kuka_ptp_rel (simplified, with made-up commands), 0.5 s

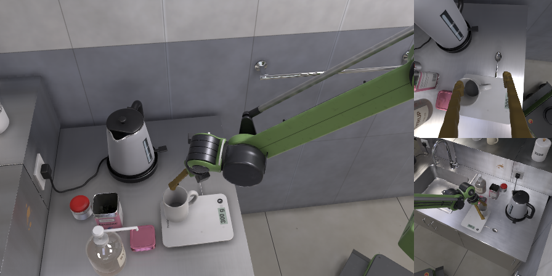R joints 64 44 136 -17 76 54, 345 -775 148, -17 -34 -93, -90 44 0, 96. Torso joints 387. Camera 875 -327 1145, -53 -39 -76, -61 80 2

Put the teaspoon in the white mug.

PTP_REL {A1 2.12, A2 4.88, A3 3.41, A4 -2.39, A5 5.31, A6 14.79}
